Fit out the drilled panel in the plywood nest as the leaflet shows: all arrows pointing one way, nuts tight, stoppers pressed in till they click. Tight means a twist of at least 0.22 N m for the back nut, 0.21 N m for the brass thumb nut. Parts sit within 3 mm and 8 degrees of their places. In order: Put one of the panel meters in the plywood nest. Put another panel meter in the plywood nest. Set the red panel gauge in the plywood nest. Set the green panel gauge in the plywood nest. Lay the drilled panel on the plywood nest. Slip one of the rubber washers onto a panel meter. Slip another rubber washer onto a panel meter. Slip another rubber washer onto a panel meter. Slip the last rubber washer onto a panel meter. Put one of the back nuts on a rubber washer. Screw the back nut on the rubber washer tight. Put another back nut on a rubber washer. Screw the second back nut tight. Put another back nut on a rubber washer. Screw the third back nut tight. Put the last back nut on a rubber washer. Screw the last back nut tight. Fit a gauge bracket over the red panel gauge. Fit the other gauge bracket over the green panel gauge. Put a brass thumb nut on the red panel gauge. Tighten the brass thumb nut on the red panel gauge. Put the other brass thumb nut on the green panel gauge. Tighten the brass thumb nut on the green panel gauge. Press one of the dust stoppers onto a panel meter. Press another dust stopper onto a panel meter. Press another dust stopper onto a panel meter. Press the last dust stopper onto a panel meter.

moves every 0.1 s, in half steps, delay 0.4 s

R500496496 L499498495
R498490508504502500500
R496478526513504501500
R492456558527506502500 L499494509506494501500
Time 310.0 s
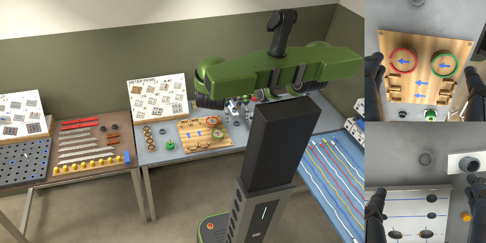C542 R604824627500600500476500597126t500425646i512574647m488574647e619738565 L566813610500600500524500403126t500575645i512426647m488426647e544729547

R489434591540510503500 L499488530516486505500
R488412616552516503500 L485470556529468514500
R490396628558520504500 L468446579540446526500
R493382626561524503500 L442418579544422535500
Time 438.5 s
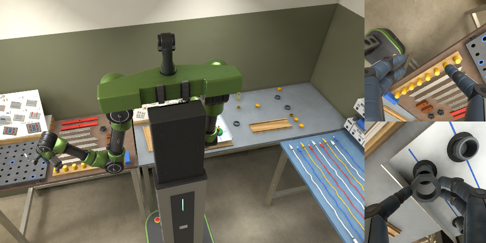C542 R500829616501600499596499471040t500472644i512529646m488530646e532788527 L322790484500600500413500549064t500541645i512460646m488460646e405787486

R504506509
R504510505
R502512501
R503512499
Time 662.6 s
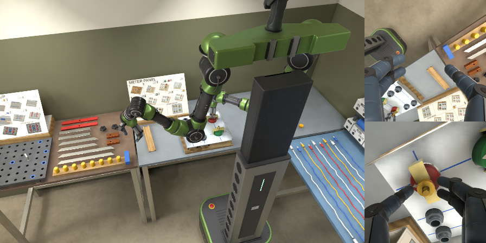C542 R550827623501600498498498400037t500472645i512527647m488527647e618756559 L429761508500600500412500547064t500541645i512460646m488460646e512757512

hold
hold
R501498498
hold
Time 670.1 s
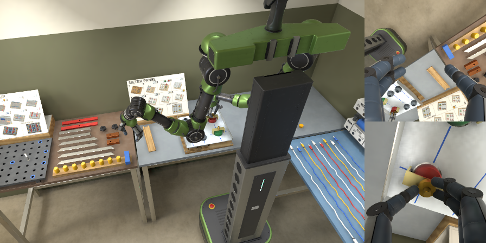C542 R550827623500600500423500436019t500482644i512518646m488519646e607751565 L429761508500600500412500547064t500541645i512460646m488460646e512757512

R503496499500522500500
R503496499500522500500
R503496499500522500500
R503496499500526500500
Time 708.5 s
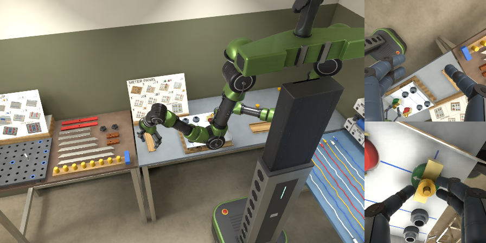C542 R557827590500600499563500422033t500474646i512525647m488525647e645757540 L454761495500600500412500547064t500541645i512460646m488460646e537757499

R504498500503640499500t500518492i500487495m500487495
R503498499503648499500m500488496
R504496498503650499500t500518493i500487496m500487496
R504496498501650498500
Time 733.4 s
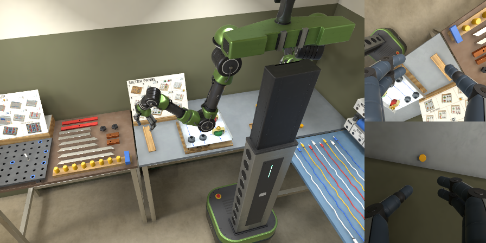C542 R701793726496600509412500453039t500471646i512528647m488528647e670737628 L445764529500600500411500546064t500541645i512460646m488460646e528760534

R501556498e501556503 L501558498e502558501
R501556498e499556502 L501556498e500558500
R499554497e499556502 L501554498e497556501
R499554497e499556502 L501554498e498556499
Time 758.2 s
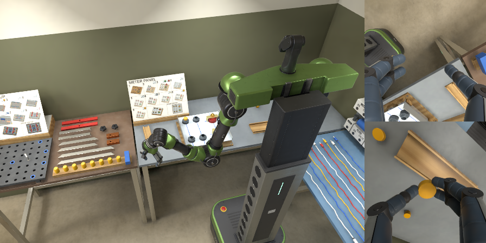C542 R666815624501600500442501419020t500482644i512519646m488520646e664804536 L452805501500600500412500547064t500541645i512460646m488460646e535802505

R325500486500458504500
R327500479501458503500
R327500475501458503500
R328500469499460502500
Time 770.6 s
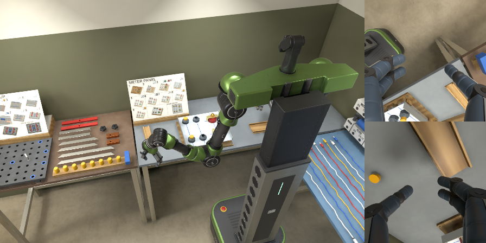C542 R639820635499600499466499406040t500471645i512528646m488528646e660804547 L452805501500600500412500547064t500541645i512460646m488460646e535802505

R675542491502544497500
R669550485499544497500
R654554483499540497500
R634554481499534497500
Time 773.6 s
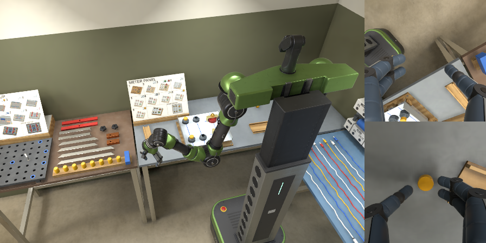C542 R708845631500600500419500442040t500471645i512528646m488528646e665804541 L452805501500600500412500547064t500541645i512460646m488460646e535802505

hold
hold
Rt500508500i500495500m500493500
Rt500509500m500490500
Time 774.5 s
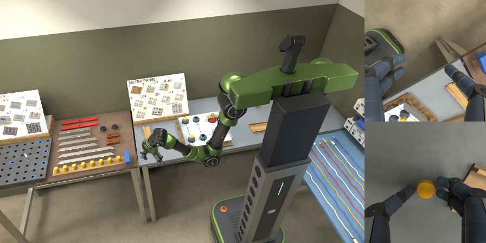C542 R709849631500600500418500442030t500477645i512525646m488523646e665804541 L452805501500600500412500547064t500541645i512460646m488460646e535802505

Rt500515494i500490497m500488496
R501490498t500509496i500494498m500492497
R501474498t500508497i500494498m500491497
R500444500t500509497i500493498m500490497
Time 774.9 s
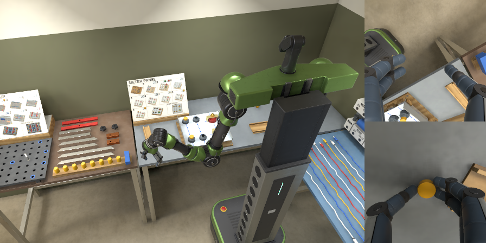C542 R709849631500600500418500442025t500479646i512521646m488521647e665804541 L452805501500600500412500547064t500541645i512460646m488460646e535802505

R498408503500498500500t500510496i500492497
R474398524500490500500t500512496i500491497m500488496
R439414557500478500500
R401446586500468500500t500514495i500489497m500486495
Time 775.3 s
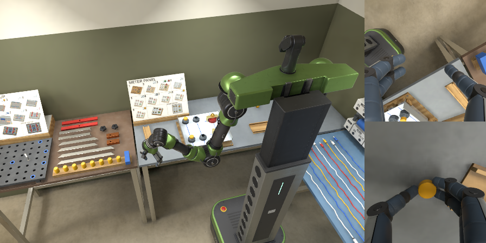C542 R709848631500600500418500442021t500481644i512519646m488521646e665804541 L452805501500600500412500547064t500541645i512460646m488460646e535802505

R373468602500462500500
R357482602499460502500
R348488594499460502500t500515494i500488496m500485495
R342490584501460503500
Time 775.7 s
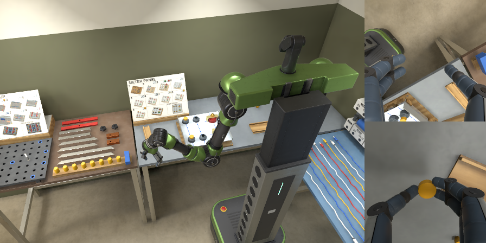C542 R705834635500600500421501439021t500482644i512519646m488520646e666804545 L452805501500600500412500547064t500541645i512460646m488460646e535802505

R336490573502460501500i500489496
R333490564502460501500m500486495
R329490555502462501500t500514495
R326490544501462503500
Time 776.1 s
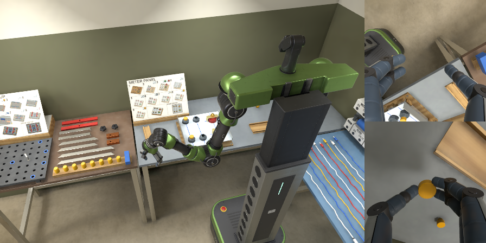C542 R684830651501600500435500424020t500482644i512519646m488520646e665802556 L452805501500600500412500547064t500541645i512460646m488460646e535802505

R323490533501464503500
R321490520501464503500
R320492510501464503500
R321492501502464501500
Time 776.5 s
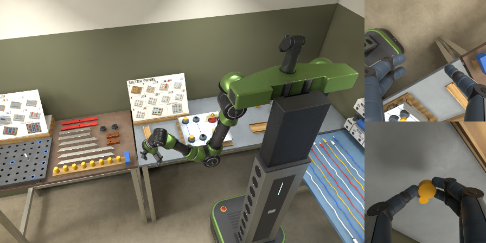C542 R658829662501600500454501411020t500482644i512519646m488520646e660800565 L452805501500600500412500547064t500541645i512460646m488460646e535802505

R321492493500464500500t500513495
R323490482500466500500
R323490473499466502500
R324490464501466503500
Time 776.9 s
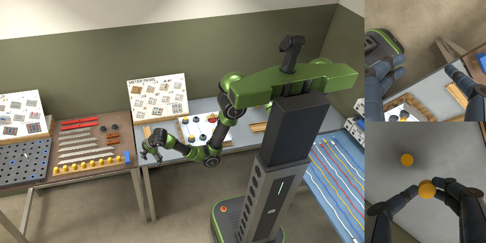C542 R629827667501600500472500404020t500482644i512519646m488520646e651797572 L452805501500600500412500547064t500541645i512460646m488460646e535802505

R326492456501466503500
R328492445501468503500
R333492437499468502500
R335490429499468502500
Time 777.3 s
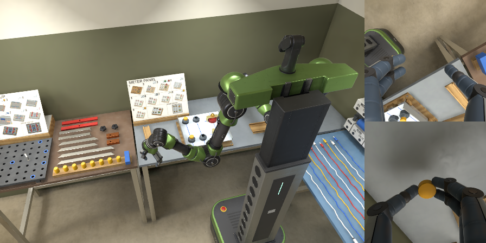C542 R601826665501600500491500400020t500482644i512519646m488520646e641793576 L452805501500600500412500547064t500541645i512460646m488460646e535802505

R339492422499468502500
R343492412501468503500
R347492405501470503500
R351490399501470503500
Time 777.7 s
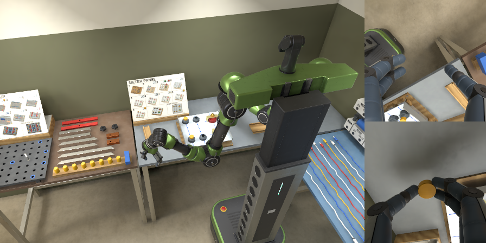C542 R573825658501600500509500400020t500482644i512519646m488520646e629789576 L452805501500600500412500547064t500541645i512460646m488460646e535802505

R355490392499470502500
R367492392500472500500
R384496397500474500500
R411502415499480502500
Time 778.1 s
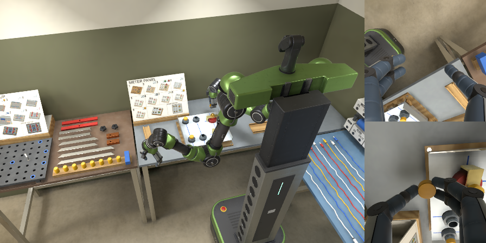C542 R547824645501600500526500404020t500482644i512519646m488520646e618784574 L452805501500600500412500547064t500541645i512460646m488460646e535802505

R442512441499486502500
R467514465
R487512483
hold
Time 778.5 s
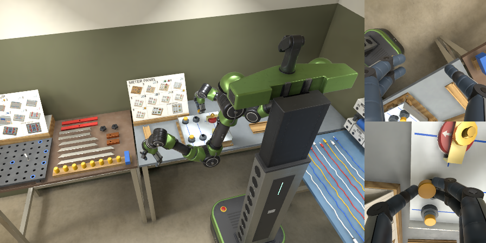C542 R525823628501600500541500409020t500482644i512519646m488520646e606778569 L452805501500600500412500547064t500541645i512460646m488460646e535802505

hold
hold
hold
hold
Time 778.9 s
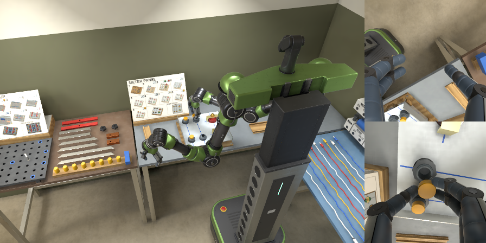C542 R517826621501600500547500412020t500482644i512519646m488520646e602775567 L452805501500600500412500547064t500541645i512460646m488460646e535802505

hold
R505496499
hold
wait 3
R504500500
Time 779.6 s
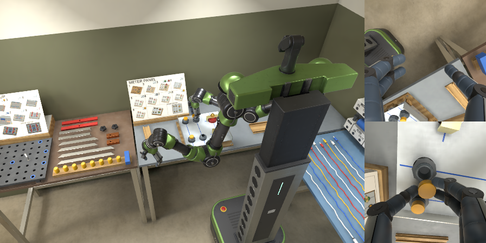C542 R517826621500600500547500412020t500482644i512519646m488520646e602775567 L452805501500600500412500547064t500541645i512460646m488460646e535802505

R508502502
R510502506
R512502507
R514504508
R515504506
R515504506
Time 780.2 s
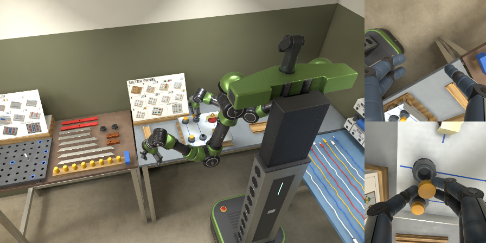C542 R517826621500600500547500412020t500482644i512519646m488520646e603776567 L452805501500600500412500547064t500541645i512460646m488460646e535802505

R515504506
R512506507
R509508505
R505510503
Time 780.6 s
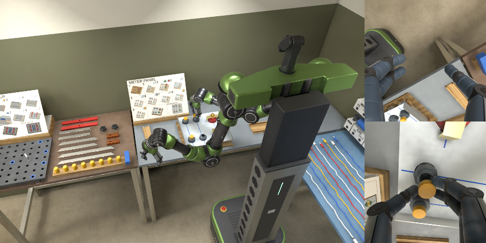C542 R519827623500600500547500412020t500482644i512519646m488520646e604776567 L452805501500600500412500547064t500541645i512460646m488460646e535802505

R504510500
R503510499t500513496m500485495
hold
hold
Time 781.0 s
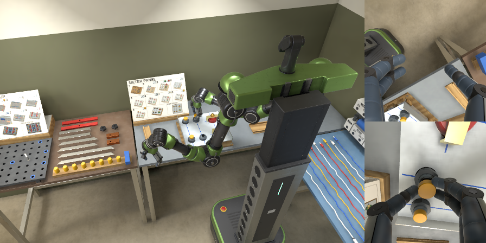C542 R520828624500600500547500412020t500482644i512519646m488520646e605777568 L452805501500600500412500547064t500541645i512460646m488460646e535802505

R503502499
Rt500512496i500491497m500486495
hold
Rt500511496m500487495
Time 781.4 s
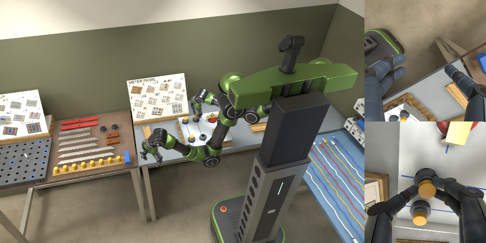C542 R521829624500600500547500412020t500481645i512519646m488520646e605777568 L452805501500600500412500547064t500541645i512460646m488460646e535802505

Rt500512496
R503500499t500520491i500485494m500481492
R503502499t500523489i500482493m500478491
R503506499t500523489
R503508499t500524489i500481493m500476490
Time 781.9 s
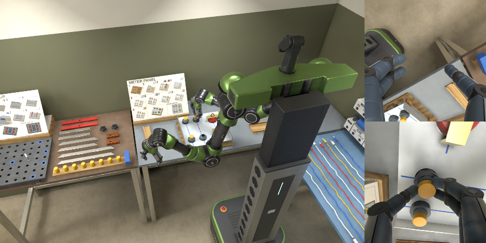C542 R521830624500600500547500412021t500481645i512518646m488520646e605777568 L452805501500600500412500547064t500541645i512460646m488460646e535802505

R503510499i500480492
R503510499
R503512499
R503516499
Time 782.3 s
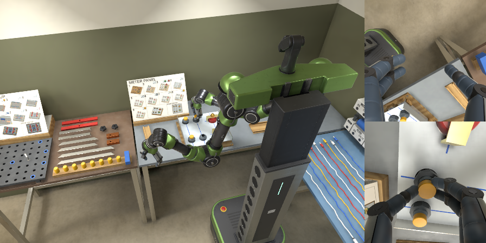C542 R521830624500600500547500412019t500482644i512518645m488520646e605777568 L452805501500600500412500547064t500541645i512460646m488460646e535802505

hold
hold
hold
hold
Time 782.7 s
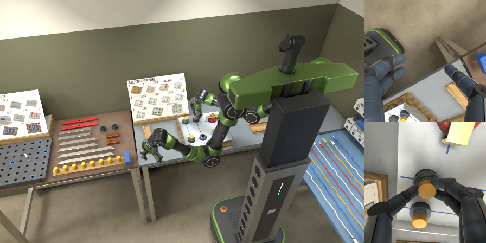C542 R521831624500600500547500412019t500482644i512518645m488520646e605777568 L452805501500600500412500547064t500541645i512460646m488460646e535802505

R503510499
R503506499
R503502499
R503498499
hold
R503498499
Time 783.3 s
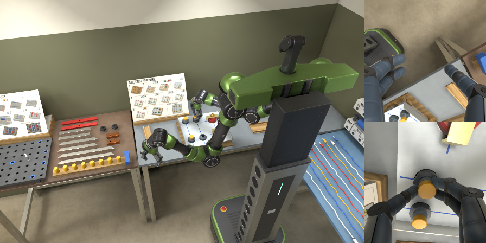C542 R521831624500600500547500412019t500482644i512518645m488520646e605777568 L452805501500600500412500547064t500541645i512460646m488460646e535802505

hold
hold
R503496499
hold
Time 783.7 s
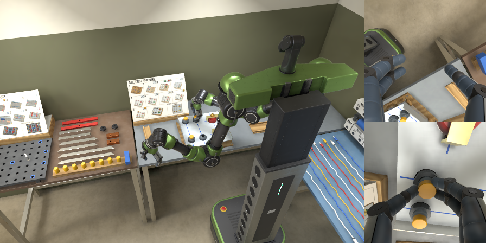C542 R521831624500600500547499412019t500482644i512518645m488519646e605777568 L452805501500600500412500547064t500541645i512460646m488460646e535802505

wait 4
Rt500513496i500490497m500487496
R503498499t500500499i500499500m500499500
Rt500499500i500501500m500501500
R503498499t500498500i500503500m500502500
R503488499t500497500i500503500m500503500
R504476500t500493500i500506500m500506500
R517460515500502500500t500493500i500506500m500507500
R536456533500506500500m500504500
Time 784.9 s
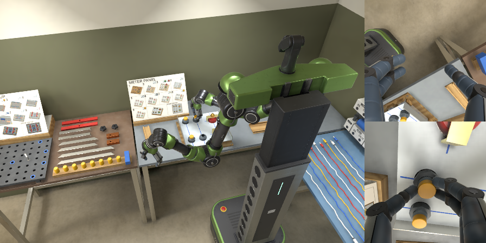C542 R521831624500600500547500412023t500480645i512520646m488521646e605777568 L452805501500600500412500547064t500541645i512460646m488460646e535802505

R566466562500514500500t500497501i500503501
R592482584500518500500
R615496600500524500500
R628504605500526500500
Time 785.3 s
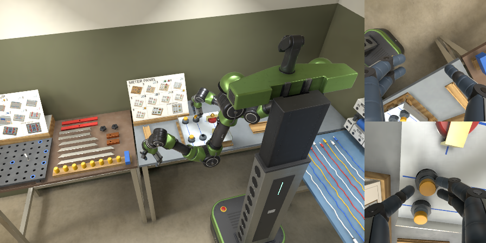C542 R522827625500600500546500411036t500473645i512526646m488528646e606778568 L452805501500600500412500547064t500541645i512460646m488460646e535802505

R637506603500526500500
R642506597500526500500
R648504591500526500500
R651506586500528500500
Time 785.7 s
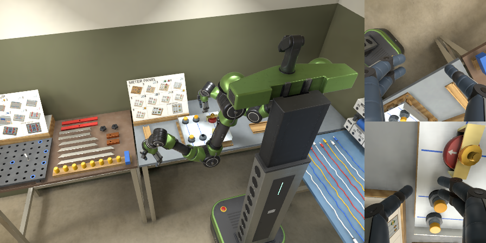C542 R535824638500600500537500407040t500471646i512528647m488528646e611780572 L452805501500600500412500547064t500541645i512460646m488460646e535802505

R657506580500528500500
R658506574500528500500
R663506566501528498500
R665506559501528498500
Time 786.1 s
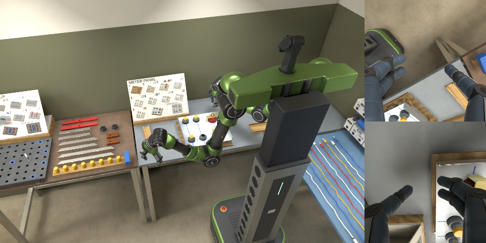C542 R558825654499600500523500403040t500471646i512528647m488528646e621784577 L452805501500600500412500547064t500541645i512460646m488460646e535802505

R668506550501528498500
R669506544502528501500
R673508534500530500500
R674508528501530498500
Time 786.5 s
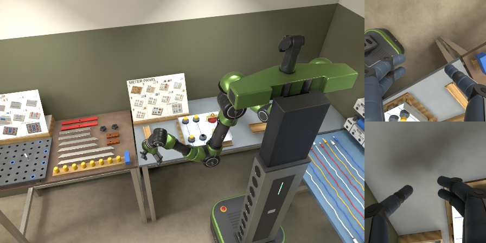C542 R583827666499600500508500400040t500471646i512528647m488528646e632788579 L452805501500600500412500547064t500541645i512460646m488460646e535802505

R674508519501530498500
R671508510501530498500
R656512503500528500500
R635518498500524500500
